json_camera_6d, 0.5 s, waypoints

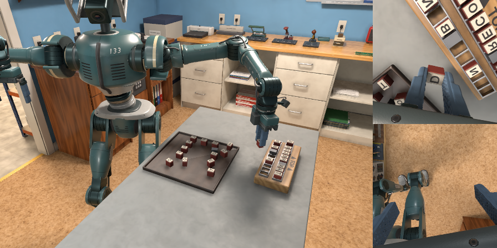R -657 -94 1003, 1 87 50, -100 -4 8, 110. L 269 59 960, 1 86 51, 21 50 -84, 23. Base. Camera 1488, -1 -87 -50
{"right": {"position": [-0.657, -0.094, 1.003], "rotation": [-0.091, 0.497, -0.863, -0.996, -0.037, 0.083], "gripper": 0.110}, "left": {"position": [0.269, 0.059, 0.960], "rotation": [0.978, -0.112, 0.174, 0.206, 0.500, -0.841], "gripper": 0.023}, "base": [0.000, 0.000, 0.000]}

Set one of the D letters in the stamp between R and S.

{"right": {"position": [-0.657, -0.094, 1.003], "rotation": [-0.091, 0.497, -0.863, -0.996, -0.038, 0.083], "gripper": 0.110}, "left": {"position": [0.381, 0.049, 0.984], "rotation": [0.543, -0.433, 0.720, 0.840, 0.270, -0.471], "gripper": 0.014}, "base": [0.000, 0.000, 0.000]}
